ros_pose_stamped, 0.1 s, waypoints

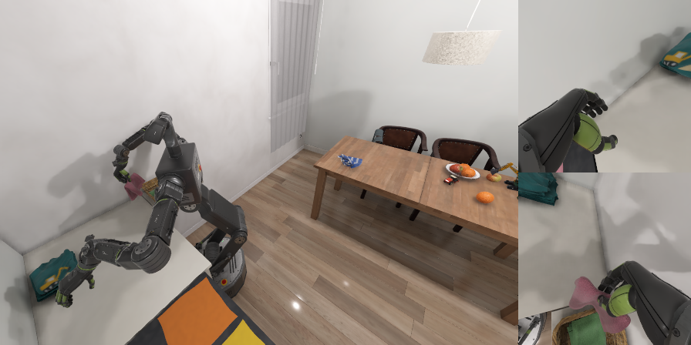R 441 -239 996, -29 2 -96, 96 -3 -29, 5, tips 14 38 123, 22 58 125, 4 59 125, -12 54 121, -27 56 109. L 407 460 961, 13 7 -99, -85 -50 -14, 51, tips 15 -14 124, 21 -80 125, 4 -80 125, -13 -80 122, -28 -82 110. Base. Camera -252 953 1774, -14 -80 -58, -98 19 -4
right_pose: {position: {x: 0.4413, y: -0.2389, z: 0.9965}, orientation: {x: -0.709, y: -0.689, z: 0.100, w: 0.109}}
right_gripper: {position: 0.0052}
right_thumb: {thumb_x: 0.0137, thumb_y: 0.0383, thumb_z: 0.1228}
right_index: {index_x: 0.0216, index_y: 0.0583, index_z: 0.1247}
right_middle: {middle_x: 0.0042, middle_y: 0.0588, middle_z: 0.1249}
right_ring: {ring_x: -0.0125, ring_y: 0.0544, ring_z: 0.1214}
right_little: {little_x: -0.0273, little_y: 0.0561, little_z: 0.1094}
left_pose: {position: {x: 0.4070, y: 0.4599, z: 0.9612}, orientation: {x: -0.866, y: 0.496, z: -0.038, w: 0.060}}
left_gripper: {position: 0.0514}
left_thumb: {thumb_x: 0.0149, thumb_y: -0.0136, thumb_z: 0.1242}
left_index: {index_x: 0.0212, index_y: -0.0799, index_z: 0.1251}
left_middle: {middle_x: 0.0042, middle_y: -0.0801, middle_z: 0.1255}
left_ring: {ring_x: -0.0130, ring_y: -0.0804, ring_z: 0.1220}
left_little: {little_x: -0.0278, little_y: -0.0824, little_z: 0.1095}
base: {forward: 0.0000, left: 0.0000, turn_left: 0.000}

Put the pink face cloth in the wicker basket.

right_pose: {position: {x: 0.3811, y: -0.2818, z: 1.0030}, orientation: {x: -0.821, y: -0.544, z: 0.092, w: 0.150}}
right_gripper: {position: 0.0000}
right_thumb: {thumb_x: 0.0176, thumb_y: 0.0555, thumb_z: 0.1158}
right_index: {index_x: 0.0207, index_y: 0.0483, index_z: 0.1210}
right_middle: {middle_x: 0.0044, middle_y: 0.0531, middle_z: 0.1227}
right_ring: {ring_x: -0.0124, ring_y: 0.0540, ring_z: 0.1212}
right_little: {little_x: -0.0272, little_y: 0.0570, little_z: 0.1095}
left_pose: {position: {x: 0.4064, y: 0.4593, z: 0.9620}, orientation: {x: -0.866, y: 0.496, z: -0.039, w: 0.060}}
left_gripper: {position: 0.0517}
left_thumb: {thumb_x: 0.0152, thumb_y: -0.0138, thumb_z: 0.1241}
left_index: {index_x: 0.0212, index_y: -0.0801, index_z: 0.1251}
left_middle: {middle_x: 0.0043, middle_y: -0.0798, middle_z: 0.1254}
left_ring: {ring_x: -0.0130, ring_y: -0.0806, ring_z: 0.1220}
left_little: {little_x: -0.0274, little_y: -0.0817, little_z: 0.1095}
